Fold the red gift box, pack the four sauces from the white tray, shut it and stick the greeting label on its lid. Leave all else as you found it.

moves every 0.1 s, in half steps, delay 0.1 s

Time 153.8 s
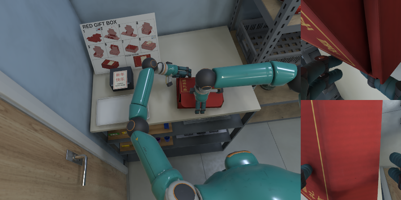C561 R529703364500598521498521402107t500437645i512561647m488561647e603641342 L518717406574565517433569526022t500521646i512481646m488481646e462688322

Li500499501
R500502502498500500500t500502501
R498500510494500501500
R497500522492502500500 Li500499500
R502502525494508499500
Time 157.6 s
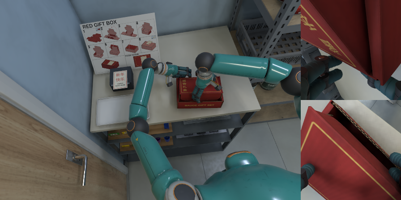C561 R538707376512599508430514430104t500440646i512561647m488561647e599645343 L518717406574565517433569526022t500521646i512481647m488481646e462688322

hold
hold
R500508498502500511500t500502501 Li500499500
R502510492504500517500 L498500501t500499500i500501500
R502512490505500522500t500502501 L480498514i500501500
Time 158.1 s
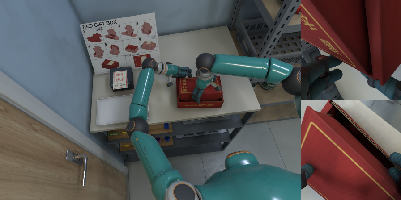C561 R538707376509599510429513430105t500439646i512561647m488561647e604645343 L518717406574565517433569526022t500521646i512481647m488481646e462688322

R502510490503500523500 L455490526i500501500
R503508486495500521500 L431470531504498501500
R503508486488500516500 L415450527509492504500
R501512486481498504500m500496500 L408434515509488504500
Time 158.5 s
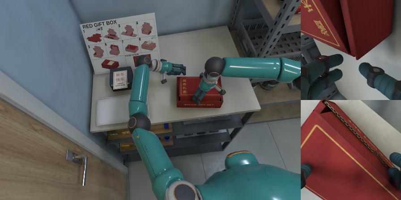C561 R538708374495599510429503430106t500436646i512561647m488558647e612646345 L504711412573565521432568527021t500520646i512481647m488481646e463681325

R501514486476494490500t500506501 L407430500505488503500
R498516489482496490500m500501500 L407448476499482504500
R499514494m500504499 L406474455490476506500e416492437
R499504494 L413490444492468506500
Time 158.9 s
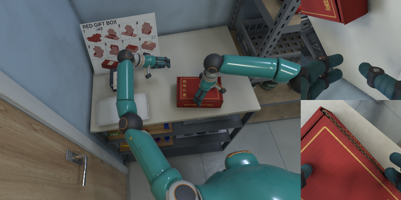C561 R539711372501600499430500428104t500438646i512561647m488557647e608649345 L483700407567568530426565516021t500520646i512481647m488481646e450676317

R501490496498504501500t500505500m500503499 L425494443498462508500
R501476502500510502500t500507499i500493500m500493500 L429502438500458510500
R506458508501516502500t500510499i500488500m500487500 L421500434501452513500
R521454517501526506500i500488500m500487500e526472496 L414502428503448513500
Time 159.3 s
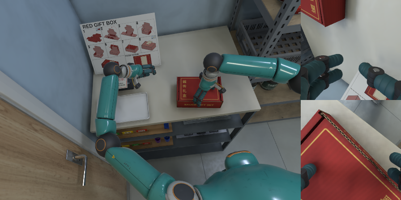C561 R539707372500600499427499432095t500445646i512557647m488556646e609646344 L467700396551572547420560494021t500520646i512481647m488481646e430675293

R544468531497540514500t500506500i500488500m500487500e557482501 L415502426503446513500
R563482544495550519500t500504500i500488500m500487500e583498504 L414502428501446513500
R575492549492554523500t500504500i500488500m500488500e594510502 L416504430499446512500
R569490547494550523500t500506500i500488500m500488500e585508496 L420500438504446509500
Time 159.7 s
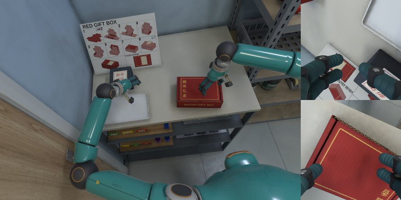C561 R550700380488599499410489459072t500453645i512543647m488540646e625645345 L447700381520575564423552463021t500520646i512481647m488481646e421660268

R555496536494542517500t500508500i500488500m500488500e565508493 L430510450509444496500
R538498523495528511500t500509500i500488500m500488500 L445518470515446479500
R516502512499512506500t500512500i500489500m500495500 L469522493520454468500
R503502505t500512500i500495500m500495500 L486522509524460460500
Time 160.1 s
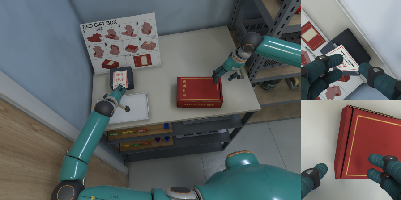C561 R560699386476597500404476485049t500462645i512529647m488526646e635646343 L433702372497568573448561441021t500520646i512481647m488481646e423645257

Rt500512500i500496500 L494524515526464459500
Rt500502499i500497499m500497499 L498524516526466459500e490542500
Rt500501500i500498500m500499500 L500518516523470464500e486566497
Rt500503500i500498500m500498500 L497514514520474470500e487578493
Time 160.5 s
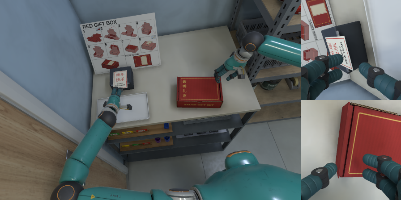C561 R560699387475597501404476485034t500472645i512523646m488523646e635646343 L432706375495554584484583446021t500520646i512481647m488481646e421653256

Rt500513497i500492498m500492498 L496510507512484482500
Rt500501500i500499500m500500501 L497502503505494495500
Rt500502500i500498500m500498500 L500500500
Rt500497502i500504501m500504501
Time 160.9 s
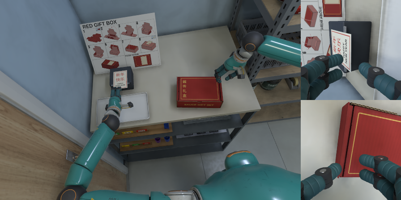C561 R560699387476597501404476485025t500478644i512519646m488520646e635646343 L431708377492548587499588452021t500520646i512481647m488481646e420660255

hold
hold
hold
R498500500
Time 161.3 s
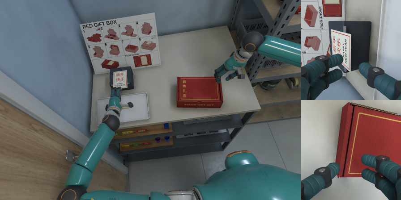C561 R560699387476597501404476485029t500476646i512522646m488522646e635646343 L431708377492548587499587452021t500520646i512481647m488481646e420660255

hold
hold
hold
L498510510505498497500
L497520520507498496500
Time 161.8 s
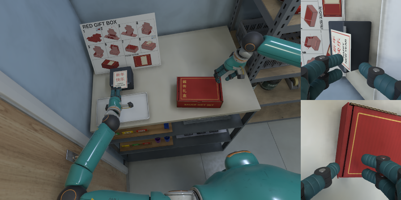C561 R560699387476597501404476485029t500476646i512522646m488523646e635646343 L431708377492548587499588452021t500520646i512481647m488481646e420663256

L497526530510498494500
L495522536510496494500
L497516538
L499508539502500500500t500495500i500505500m500504500
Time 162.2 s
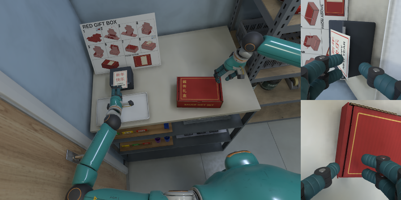C561 R560699387476597501404476485029t500476646i512522646m488523646e635646343 L430713384492543590504590458021t500520646i512481647m488481646e420676260

L499504531
L497502522t500495500i500505500m500504500
L497502512t500495500i500506500m500504500
Lt500495500i500505500m500504500
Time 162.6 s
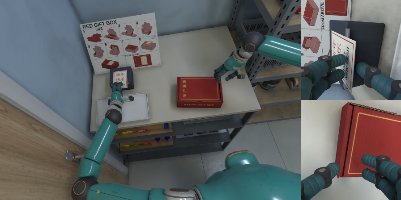C561 R560699387476597501404476485029t500476646i512522646m488523646e635646343 L430714390492542590503591458012t500515646i512486647m488485646e421679265

Lt500495500i500506500m500504500
Lt500495500i500501500m500505500
Lt500495500m500505500
Lt500496500i500500499m500505500
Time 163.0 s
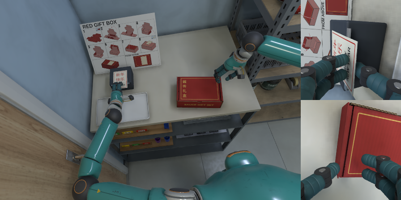C561 R560699387476597501404476485029t500476646i512522646m488523646e635646343 L430714390492542590503591458002t500508646i512489648m488489647e421679265

Lt500498498i500505498m500502499
L500500500t500493496i500509497m500505497
Lt500489494i500512496m500509496
Lt500488494m500509496
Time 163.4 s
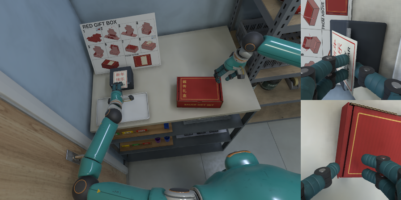C561 R560699387476597501404476485029t500476646i512522646m488523646e635646343 L430714391492542590503591458000t500507645i512491647m488490646e421679265

Li500511496m500509496
L501498496
L500492492
L501482486i500511495
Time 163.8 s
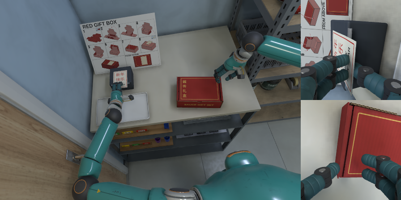C561 R560699387476597501404476485029t500476646i512522646m488523646e635646343 L430713391492542590503591458000t500505645i512491647m488491646e421678265

L503470478
L503460478t500492496
L502458484
L501454486m500509496
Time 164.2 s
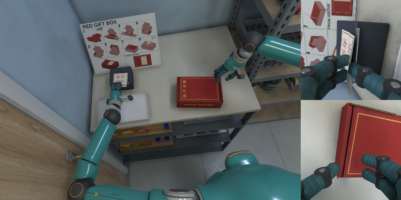C561 R560699386476597501404476485029t500476646i512522646m488523646e635646343 L430706386492542590503591458000t500504644i512492646m488491646e420670261

L501452480
L501448471
L500446465
L503458472
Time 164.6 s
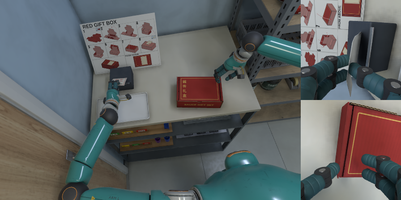C561 R560699387476597501404476485029t500476646i512522646m488523646e635646343 L430695381492542590503591458000t500504644i512493646m488491646e421654255

L506474483e510460484
L505482487e502496484
L498490489e499504485
L497492495e499502494
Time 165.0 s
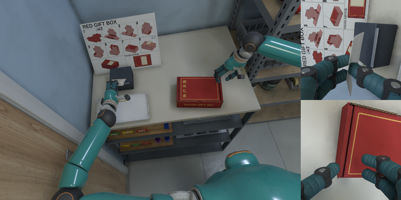C561 R560699387476597501404476485029t500476646i512522646m488523646e635646343 L432689377492542590503591458000t500504644i512493646m488491646e422649252

R500502500
hold
hold
Le498510500
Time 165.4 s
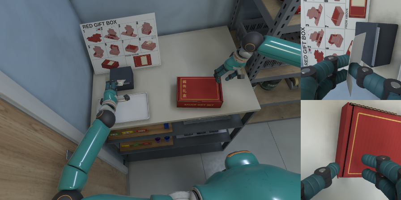C561 R560699387476597501404476485029t500476646i512522646m488523646e635646343 L431689377492542590503591458000t500504644i512493646m488491646e422649252

Le495520497
Le493528494
Le493530494
L502502500e494536501
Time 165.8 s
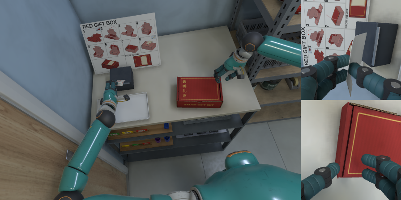C561 R560699387476597501404476485029t500476646i512522646m488523646e635646343 L431689377492542590503591458000t500504644i512493646m488491646e421655251

L522498501e495530503
L549500501500502500500t500493497i500511495e497520514
L578498502500502498500e496524524
Re500502500 L602494502500504498500e497538536
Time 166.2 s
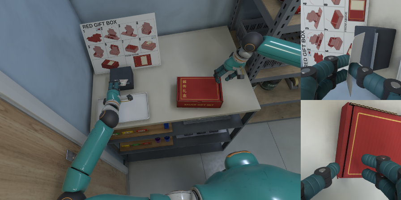C561 R560699387475597501404476485029t500476646i512522646m488523646e635646343 L441688377493542591504591458000t500505644i512493646m488491646e420660254

L615500501499504498500e500552551
L621494502500506498500
L621498502
L618500504499504498500
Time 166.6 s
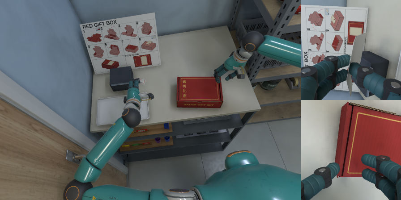C561 R560699387476597501404476485029t500476646i512522646m488523646e635646343 L468688377496542591504591458000t500505644i512493646m488491646e421674268

L616496503500506498500
L613498502
L613502502500504500500
L612502504
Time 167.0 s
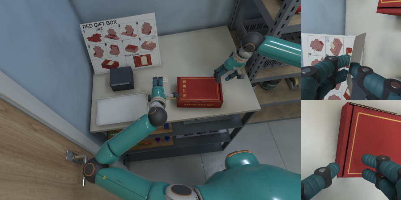C561 R560699387476597501404476485029t500476646i512522646m488523646e635646343 L490688378499542591503591458000t500505644i512493646m488491646e431687290

L612504504499502498500e575532600
L610504504499502498500e579524593
L610504504500504498500e587522585
L608504503e591518575
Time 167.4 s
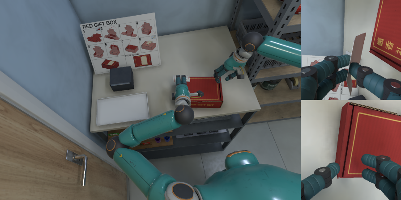C561 R560700387476597501404476485029t500476646i512522646m488523646e635647343 L515689379501542591503591458000t500505644i512493646m488491646e450693311

R500498500500502500500 L596504502500502500500e584510561
L573504503
L543512502498502500500
L516520500
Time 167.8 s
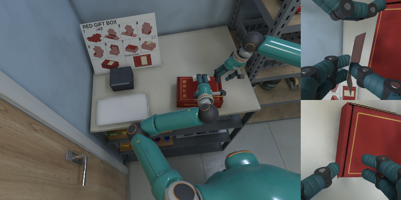C561 R560699387476597501404476486029t500476646i512522646m488523646e635646343 L534690379503542591503591458000t500505644i512493646m488491646e464695321

L500532498
L499542498
R491504504499502496500 L498542491
R476506507500506492500 L498536483
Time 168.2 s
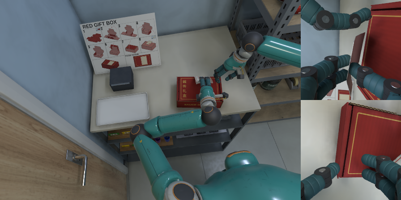C561 R560699387476597501404476486029t500476646i512522646m488523646e634647344 L535697379503543590503590457000t500505644i512493646m488491646e463700318

R456510510499512487500 L498532481e491516486
R443512515498516483500 L498532483500500498500e491514486
R438516518496516481500 L498528489
R438516518498518481500 L498520493
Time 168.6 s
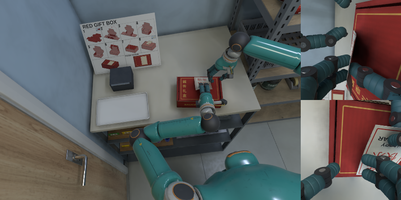C561 R550702390487599501401487496029t500476646i512522646m488523646e614647345 L535705375504542591503591458000t500505644i512493646m488491646e462704315

R447514516499516485500 L499510496
R458510511499512487500 L500504498
R476516507
R491522502500502498500 Lt500494497i500510495m500508497
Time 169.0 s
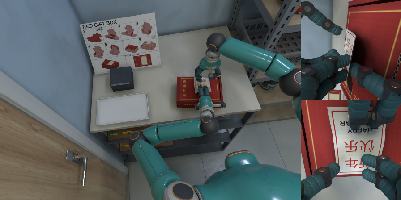C561 R540705393498600500400498506029t500476646i512522646m488523646e595650342 L534707374504542591503591458000t500505644i512493646m488491646e462704314

R500528502 Lt500497499i500505498m500504499
R500526502 Lt500501500i500499500m500499500
R500524500 Lt500502500i500498500m500498500
R500520498 Lt500503500i500497500m500497500
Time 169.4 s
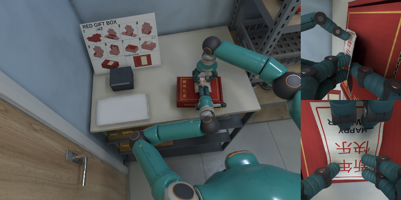C561 R539710393498600500400498507029t500476646i512522646m488523646e596652343 L535706374504542591503591458000t500507645i512492646m488490646e462704314

R500522500e500504502 Lt500503500i500496500m500495500
R498526500i500500501 L500500500t500507499i500494500m500494500
R498526500 Lt500508499i500494500m500497500
Lt500508500
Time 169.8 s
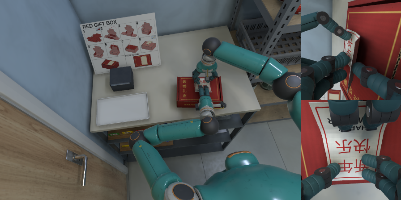C561 R539710393498600501400498507029t500477645i512522646m488522646e595651342 L534707374504542591503591458009t500513645i512488646m488486646e461704314

Rt500502500i500499500m500498500 L500498498t500505500
Rt500505499i500496499m500496499 L500498492m500499500
Rt500507498i500495499m500494499 L498500489
Rt500508498i500495499 L499500487t500501500
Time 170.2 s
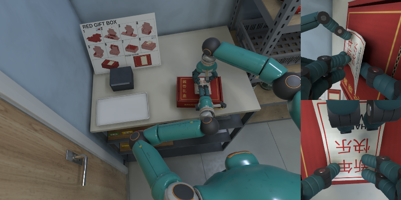C561 R539710393498600501400498507027t500477644i512521646m488521646e595651342 L534706373504542591503591458017t500519646i512485646m488485646e461705314

Rt500508498i500495499m500495499 L499498487
Rt500505500i500497500m500497500 L499498487t500499500
Rt500502501i500499501m500499501 Lt500498499
Rt500498501i500501501m500501501 Lt500497499
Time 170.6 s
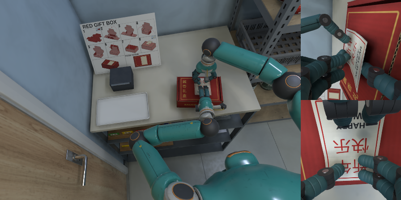C561 R539711393498600501400497507017t500484643i512518645m488517644e596652343 L534706372504542591504591458019t500520646i512485646m488484646e461705313

Rt500496502i500502501m500502501 L499498494t500497498
Ri500503501m500503501 Lt500496498
Rt500495503m500504502 Lt500495498
Rt500494503i500504502 L499498494
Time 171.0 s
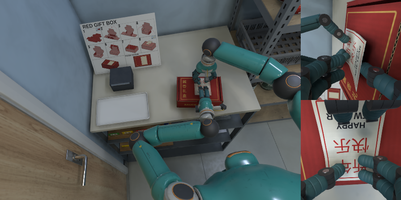C561 R539711393497600501400497507017t500484642i512518645m488518644e596652343 L534706372504542591503591458018t500519646i512485646m488484646e461705313

L500498492t500495498
Rm500504502 L500498492
L500498490
Lt500496498
